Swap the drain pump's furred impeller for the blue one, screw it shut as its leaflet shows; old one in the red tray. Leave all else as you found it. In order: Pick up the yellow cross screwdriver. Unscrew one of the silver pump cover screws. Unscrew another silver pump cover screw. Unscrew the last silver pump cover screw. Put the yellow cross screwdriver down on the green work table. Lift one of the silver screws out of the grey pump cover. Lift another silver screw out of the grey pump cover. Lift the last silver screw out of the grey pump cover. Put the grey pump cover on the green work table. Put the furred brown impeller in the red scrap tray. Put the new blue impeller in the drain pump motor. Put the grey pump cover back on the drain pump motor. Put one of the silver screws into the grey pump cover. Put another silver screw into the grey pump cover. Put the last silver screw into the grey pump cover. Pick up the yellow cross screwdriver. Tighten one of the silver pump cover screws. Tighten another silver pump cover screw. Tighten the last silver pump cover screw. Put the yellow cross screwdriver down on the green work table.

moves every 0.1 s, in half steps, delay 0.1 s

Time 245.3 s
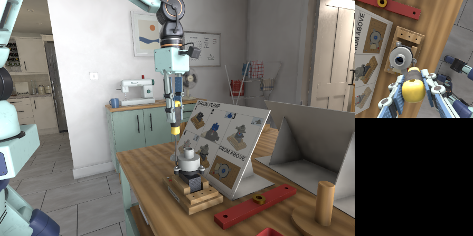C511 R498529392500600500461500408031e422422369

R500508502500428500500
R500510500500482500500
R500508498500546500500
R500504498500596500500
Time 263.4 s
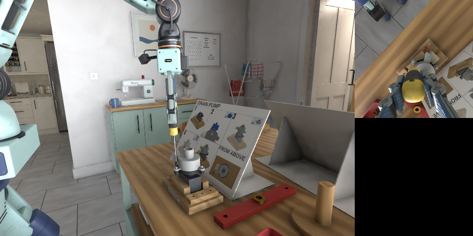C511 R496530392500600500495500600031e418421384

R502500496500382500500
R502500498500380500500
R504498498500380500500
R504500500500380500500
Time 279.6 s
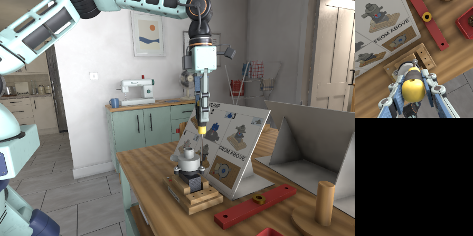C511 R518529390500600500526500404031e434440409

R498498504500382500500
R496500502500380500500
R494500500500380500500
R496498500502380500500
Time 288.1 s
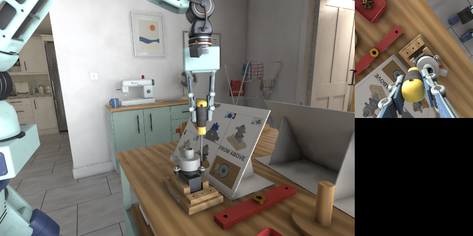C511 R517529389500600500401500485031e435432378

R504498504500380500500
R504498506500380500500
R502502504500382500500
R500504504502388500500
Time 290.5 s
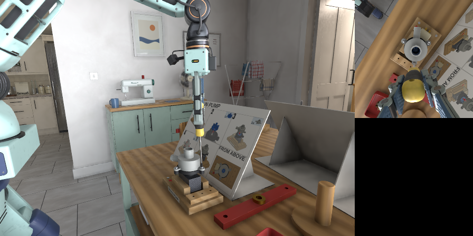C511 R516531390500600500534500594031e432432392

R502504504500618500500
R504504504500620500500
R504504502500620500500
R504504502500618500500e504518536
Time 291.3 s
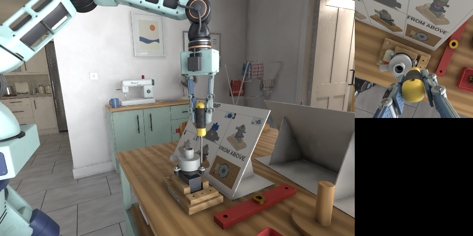C511 R517531391500600500584500445031e433438405

R504504498500620502500
R502504498500612500500
R500504500500568500500
R500504500500526500500
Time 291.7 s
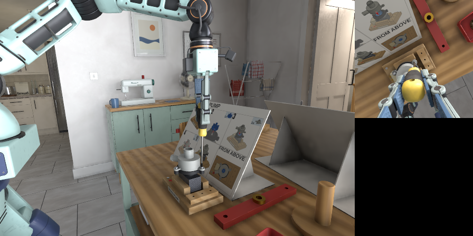C511 R518531390500600500512500401031e434442410

hold
hold
R500496502
R500490502500490500500
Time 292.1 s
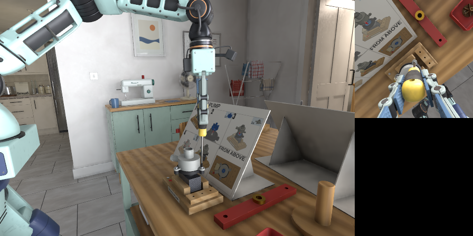C511 R518531390500600500501500400031e434442411

R498490502502450500500
R496496502502406500500
R496498502500384500500
R496498504500380500500e496484480
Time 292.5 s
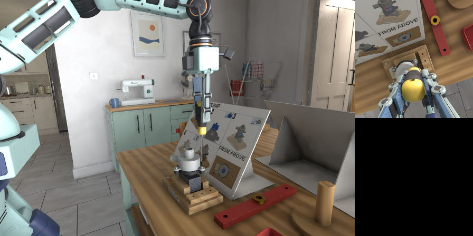C511 R518530390500600500546500411031e434440408

R496498502500380500500
R496500500500382500500
R496500498500378498500
R496498500502382498500
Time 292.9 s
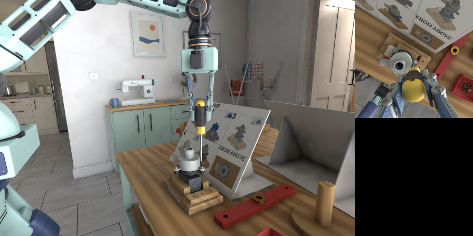C511 R517530391500600500598500481031e433436403

R494498498500380500500
R496500496500380500500
R496500496500382500500
R498498496500380500500
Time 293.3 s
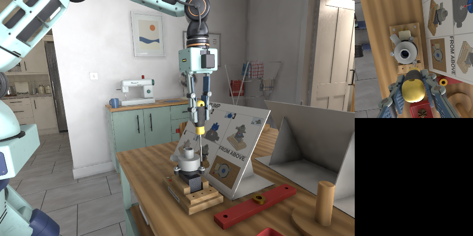C511 R516530391500600500576500565031e432433397

R498498496500382500500
R500500494500380500500
R502500494500382500500
R502500496500380500500
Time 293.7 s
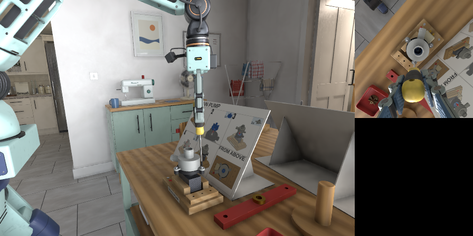C511 R516529390500600500497500600031e432431390

R504500496500380500500
R504500496500380500500
R504500498500382500500
R504500498500378500500
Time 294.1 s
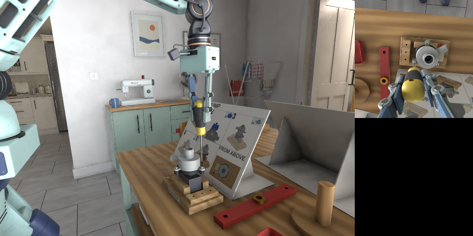C511 R517529389500600500420500560031e433431384

R504498500500380500500
R506498500500382500500
R506500502500382500500
R504500504500380500500
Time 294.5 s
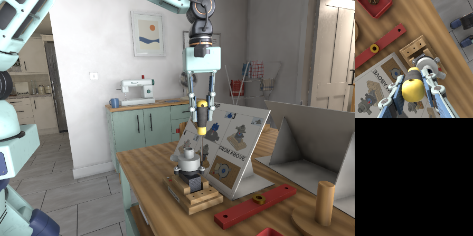C511 R518529389500600499403500475031e435432378

R504500504502380498500
R502500504502382500500
R500502504500382500500
R502504504500388500500e504506486
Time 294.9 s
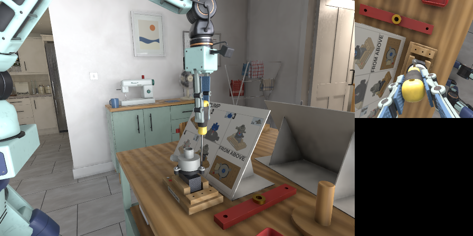C511 R518529390500600500460500409031e436433373

R500506502500430500500
R500508502500482500500
R500506498500542500500
R500504496500586500500
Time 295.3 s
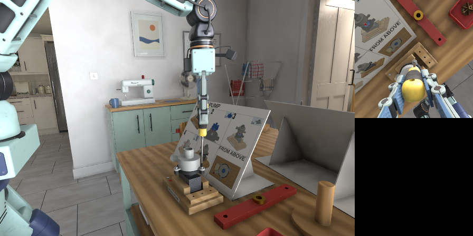C511 R518531391500600499494499400031e437434371

R498502496500604500500
R498502498500608500500
R498502498500610500500
R498502498500602500500
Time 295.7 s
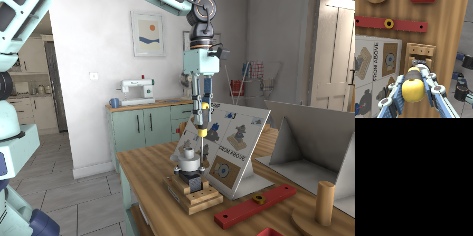C511 R518531389500600500427500432031e436433375

R498502500500564500500
hold
hold
R500502500502502500500
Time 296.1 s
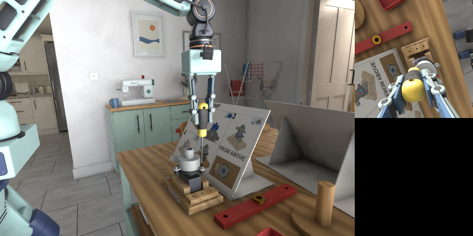C511 R518531389500600499407500464031e436432378

R500502500502508500500
R500504500502540500500
R498504500500566500500
R498504500500550500500
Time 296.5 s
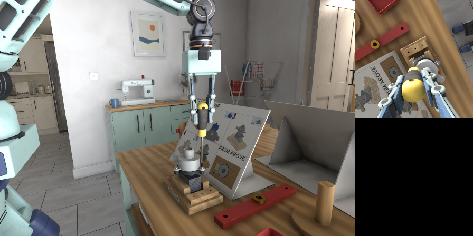C511 R517531389500600500402500482031e435432378

R500504500500522500500
hold
hold
R500494500
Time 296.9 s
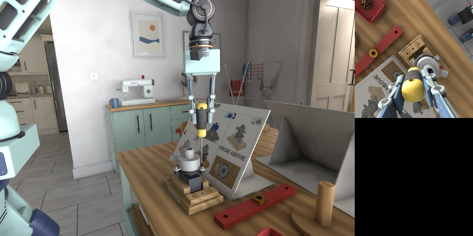C511 R517531389500600499400500497031e435432380

R500482500502496500500
R502456502502466500500
R504436510502434498500
R506456530500414500500
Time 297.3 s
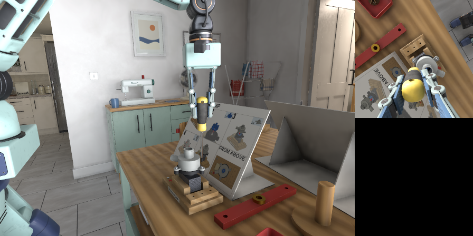C511 R518525390500600500402500480031e434431379

R505482552498408500500
R495496564500402500500
R479498564500400500500
R461500552502402500500
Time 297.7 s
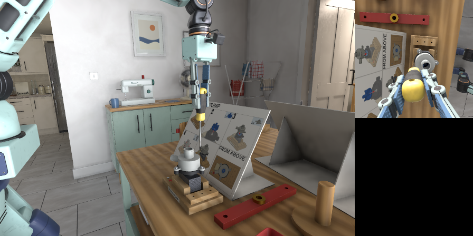C511 R517521401500600500438500421031e435432379

R454508539502406500500
R464528524502414500500
R484542514500428500500
R496534504500458502500
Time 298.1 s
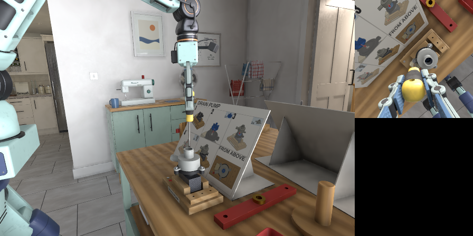C511 R510524408501600500501500400031e431429378

hold
R500500500502498500500
R500498500
R500500500500500500500
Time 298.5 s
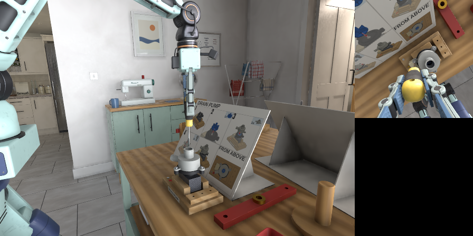C511 R510528409500600500513500401031e433430377

hold
hold
R500500498
hold
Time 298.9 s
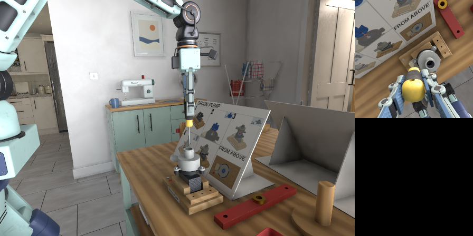C511 R509528409500600500513500401031e433430377

R500500498
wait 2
R500504500
R502508500
R502512500
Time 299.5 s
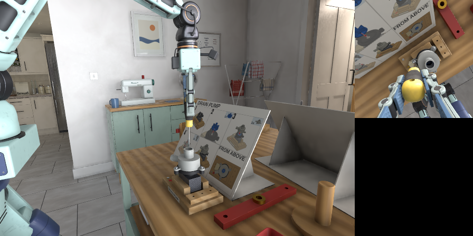C511 R509528409500600500513500401031e433430376

R500512500
R498508500
hold
R500502500498498500500
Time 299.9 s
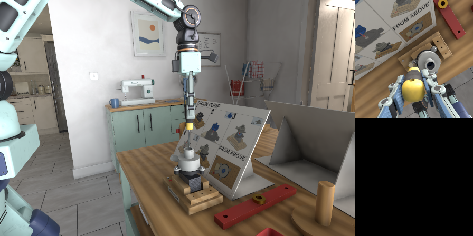C511 R510530409500600500513500401031e434431376

hold
R500502500500500500500
hold
hold
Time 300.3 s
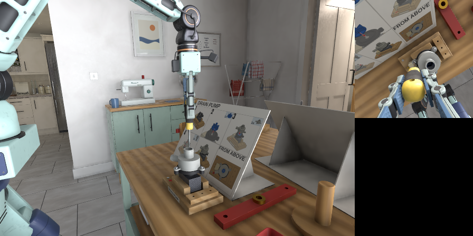C511 R510530409500600500514500401031e434431377

R500502498498550500500
R500502496498600500500
R500502496498618500500
R500502496498620500500
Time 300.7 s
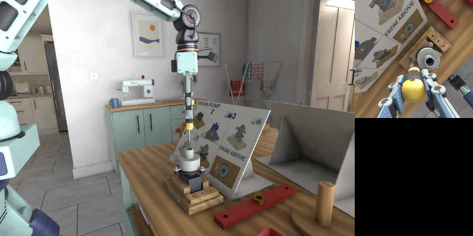C511 R510530408500600500478500402031e433430378

R498502496498620500500
R496504496500624500500
R496504498498620500500
R496504500498618500500
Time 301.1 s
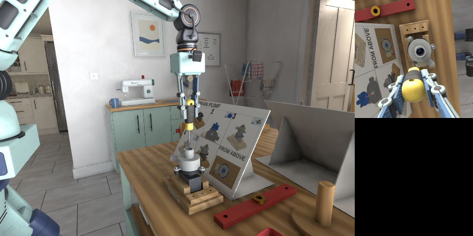C511 R509530407500600500410500457031e431429383

R496504500498618500500e488498534
R496504500500618500500
R496504502498620500500
R496504502498622500500
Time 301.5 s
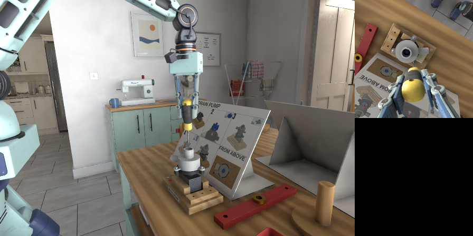C511 R508530407500600500410500543031e428428389

R496504502498620500500
R498504502500618500500
R500504504498622500500
R500504506498620500500
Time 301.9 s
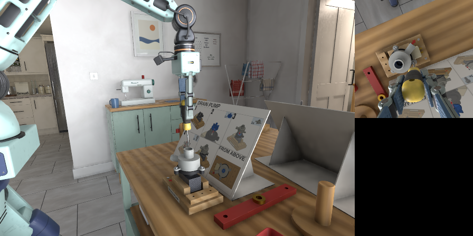C511 R507530407500600501477499597031e426428394

R500506504498618500500
R500506504498620500500
R502506504498622500500
R502506502498620500500
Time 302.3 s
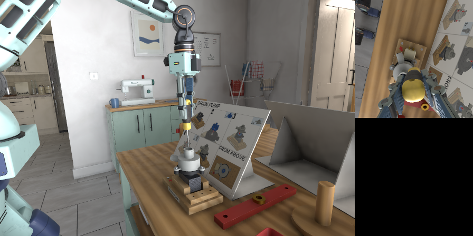C511 R507530408500600501562499578031e425429400

R504506502498620500500e496514540
R504506500498618500500
R504506502498622502500
R504506500498622502500
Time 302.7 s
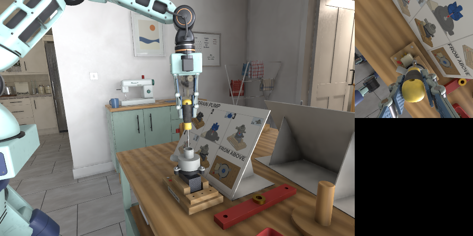C511 R508530409500600501600500501031e425432407

R502506500498618500500
R502506498498618500500
R502508498498620502500
R502508498498612502500
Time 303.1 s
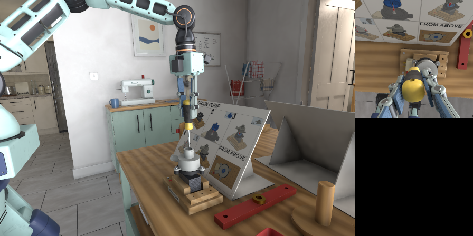C511 R509530408501600501562500422031e424435414

R500508500498568502500
R500508500498524500500
hold
hold
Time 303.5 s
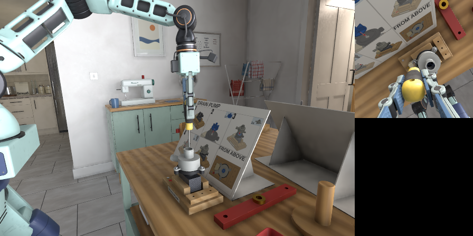C511 R509530408501600500513500401031e424438418

R500500500
R500492500500490502500
R500490502500450500500
R498494502500406500500
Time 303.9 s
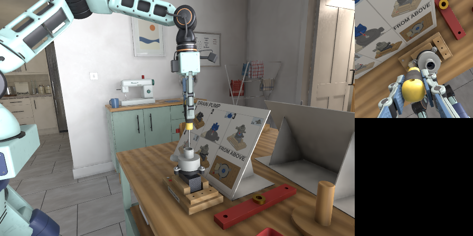C511 R509530408500600500516500401031e424438418

R496498504500386500500
R496500504500380500500
R494500502500378500500e498484476
R496498500500380500500
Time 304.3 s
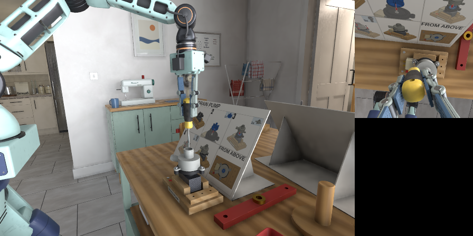C511 R509529409500600500581500441031e424434412

R496500498500380500500
R496500498502380500500
R496498498502382500500
R496498496500382500500
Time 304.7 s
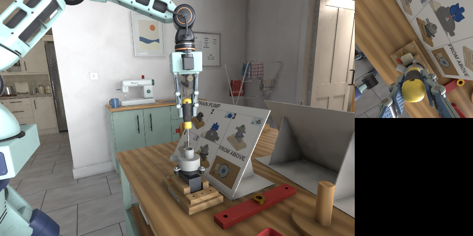C511 R508529408500600500596500527031e424431406

R498500496500380500500
R500500496500382500500
R500500496500380500500
R500500496500378500500
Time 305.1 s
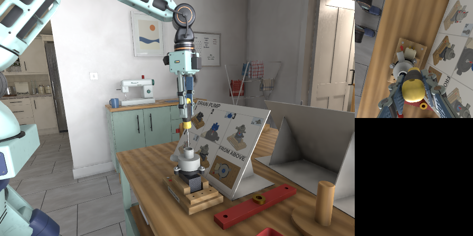C511 R507529408500600500540500591031e425429399

R500498494500378500500
R502498496500382500500
R504500498500382500500
R504500498500380500500
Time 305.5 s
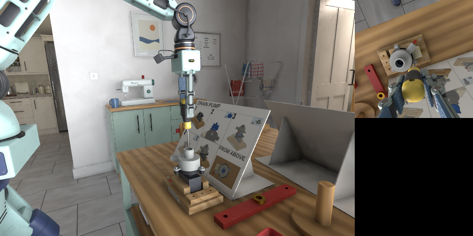C511 R507529407500600500453500588031e427428393

R504500498500382500500
R504500498500380500500
R504500500500382500500
R506500502500380500500
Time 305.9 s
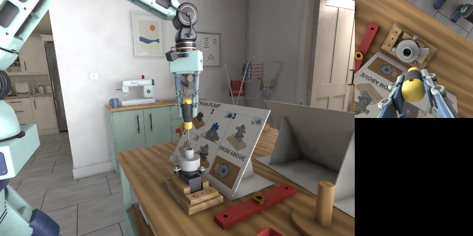C511 R508529407500600500402500518031e429428387

R504500504500378500500
R504500504502382500500
R502498504502382500500e506504484
R500500504500380500500
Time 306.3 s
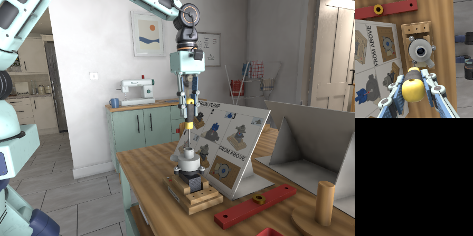C511 R509529408500600500425500434031e431429382

R500502506500380500500
R500504504500390500500
R500508502502432500500
R500510500500484500500
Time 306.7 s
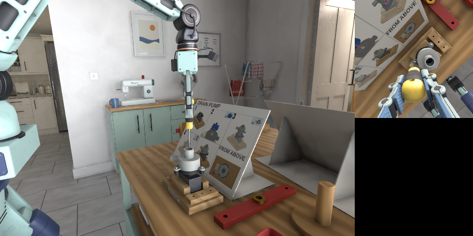C511 R510530409500600500502500400031e433430378

R500508498500546500500
R500506496500594500500
R500506496500616500500
R500506496500620500500
